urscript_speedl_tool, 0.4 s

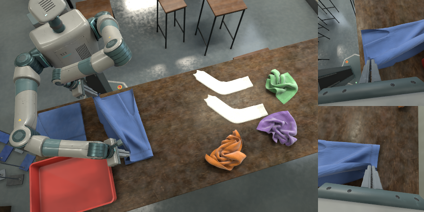R -222 1140 213, 34 93 10, 28 0 -96, 3. L -430 1091 565, 36 93 10, 28 -1 -96, 4. Base. Camera 1238, -4 91 40, 100 4 0

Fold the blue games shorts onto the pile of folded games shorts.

speedl(in_tool([-0.049, 0.001, 0.050, -0.01, 0.06, 0.01]), a=5) # right
rq_move(250) # right
speedl(in_tool([-0.085, -0.004, 0.086, 0.00, 0.05, 0.00]), a=5) # left
rq_move(255) # left
set_base([0.000, 0.000, 0.000])
